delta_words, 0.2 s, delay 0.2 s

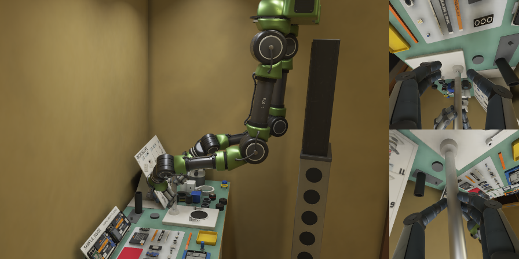R -74 632 1596, -49 73 -47, 67 -3 -74, 15, tips 0 -19 144, 12 14 144, -12 14 147. L -117 680 1472, 20 91 37, -88 0 47, 48, tips 0 33 146, 12 -32 147, -12 -32 147. Base. Camera 1591, 1 23 97, 100 -3 0

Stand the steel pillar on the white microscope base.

R right 1 down 7 tipaway 0 close 15t500531484i500476488m500469482 L right 0 open 1t500500500i500500500m500500500 B500500500
